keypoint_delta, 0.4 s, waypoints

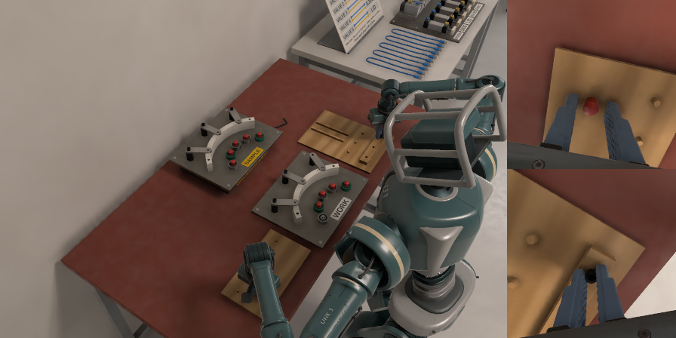R 437 1210 1272, 0 100 0, 99 0 15, 12. L -22 1222 635, 0 100 -1, -82 0 57, 29. Base. Camera 1239, -2 74 68, 100 3 0

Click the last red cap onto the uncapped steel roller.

R500500499512500503488500499 L500500499524500485476500519 B500500500
